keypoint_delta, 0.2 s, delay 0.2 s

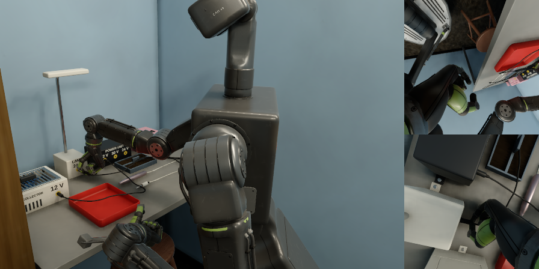R -463 601 1188, -62 72 -32, 58 69 44, 0, tips 16 41 106, 19 55 107, 7 44 64, -10 41 57, -21 41 52. L -146 526 804, 6 -19 98, -15 -97 -18, 14, tips 17 -27 106, 17 -67 107, 7 -44 74, -10 -41 66, -22 -39 59. Base. Camera 624, 1 33 94, 100 -2 0

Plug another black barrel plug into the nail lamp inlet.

R492498507500499500500499500t507529475i507474478m500501499r499503498l500500500 L501500499499495500500504502t500501500i500500500m500500500r500500500l500500500 B500500500
